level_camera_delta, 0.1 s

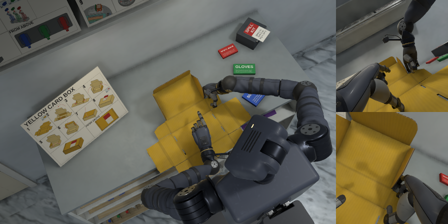R 54 1647 788, -14 93 -35, -51 23 83, 31, tips 16 15 107, 16 78 108, 6 44 75, -10 40 66, -21 39 60. L 20 1622 665, -14 58 80, 21 81 -55, 65, tips 16 5 125, 15 -106 123, 6 -44 75, -10 -40 66, -21 -39 59. Base. Camera 2530, -8 91 41, 100 9 0

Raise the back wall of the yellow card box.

R500501502500500500499t500500500i500499500m500500500r500501500l501500499 L499509501500500501515t502515494i500500499m500500500r500500500l500500500 B500500500
